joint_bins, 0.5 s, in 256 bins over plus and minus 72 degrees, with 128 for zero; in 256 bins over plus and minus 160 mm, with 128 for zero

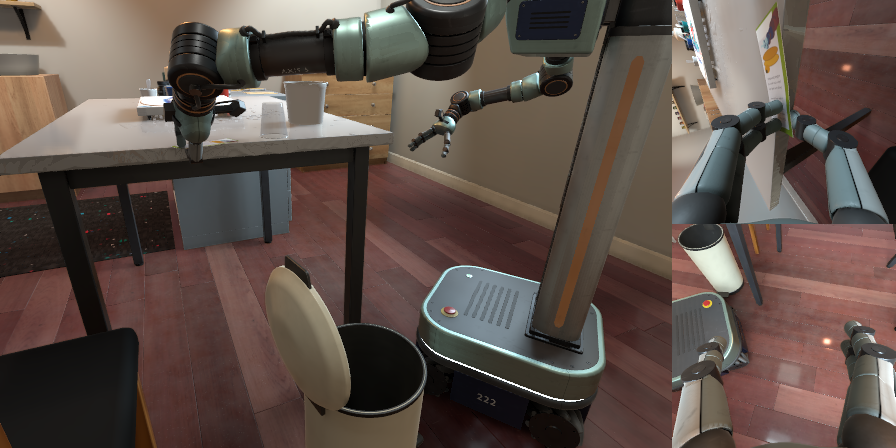R joints -16 46 90 96 -64 0, 400 -327 608, 26 69 -67, 94 -33 3, 126, tips 0 -75 146, 12 74 147, -12 74 147. L joints 14 59 56 107 -63 -74, 561 594 754, 69 -40 -60, -52 30 -80, 2, tips 0 9 144, 12 -10 146, -12 -10 147. Torso joints 542. Camera -26 1046 896, 47 -79 -39, -86 -52 2

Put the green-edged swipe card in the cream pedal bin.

128 128 128 128 128 128 255 128 128 128 128 128 128 128 128 128 125 132 132 131 129 131 0 128 124 127 128 131 127 128 130 127 128
